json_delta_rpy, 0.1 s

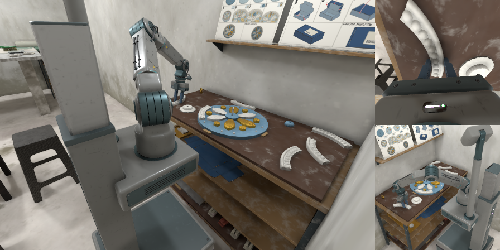R 443 382 32, -16 -5 -99, 26 -96 0, 33. Base. Camera -199 -502 458, 55 68 -49, 78 -62 2

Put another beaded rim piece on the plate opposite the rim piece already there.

{"arm": {"position": {"x": 1.0, "y": -2.2, "z": 3.8}, "grip": 0.21}}
